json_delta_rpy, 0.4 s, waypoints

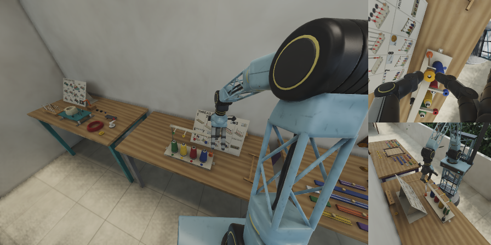R 624 16 234, 0 0 -100, -100 5 0, 23, tips 0 -25 176, 30 124 158, 0 21 178, -30 124 158. Base. Camera 25 206 827, 77 3 -64, 3 -100 0

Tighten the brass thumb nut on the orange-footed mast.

{"arm": {"position": {"x": 0.0, "y": -0.2, "z": 0.2}, "rotation": {"roll": 0.0, "pitch": 0.0, "yaw": -8.7}, "grip": 0.04, "thumb": {"thumb_x": 0.0, "thumb_y": 25.9, "thumb_z": -11.2}, "index": {"index_x": 0.0, "index_y": -13.7, "index_z": 10.7}, "middle": {"middle_x": 0.0, "middle_y": -35.7, "middle_z": -18.1}, "ring": {"ring_x": 0.0, "ring_y": -13.2, "ring_z": 10.3}}, "base": {"forward": -0.2, "left": 0.0, "turn_left": 0.1}}
